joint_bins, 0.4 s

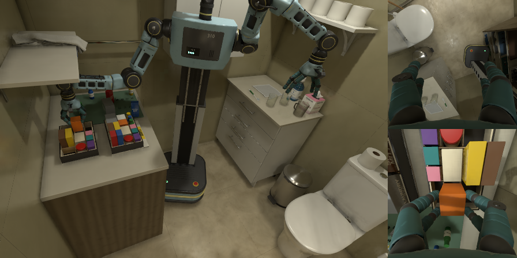R joints 18 19 59 74 -6 -99 2, 311 -615 135, 0 0 -100, 45 -89 0, 42, tips 18 -29 131, 19 30 131, -19 29 131, -19 -29 131. L joints 147 -14 119 115 -141 -65 16, 326 464 461, 0 0 -100, 0 -100 0, 112, tips 19 66 131, 19 -66 131, -19 -66 131, -19 66 131. Torso joints 922. Base. Camera 1164 -81 863, -77 8 -64, 0 99 13

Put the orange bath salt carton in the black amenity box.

127 128 129 116 129 141 128 64 128 128 128 128 128 128 128 128 128 128 128 128 128 128 128 128 128 128 128 255 128 128 128 128 128 128 128 128 128 128 128 128 128 128 128 128
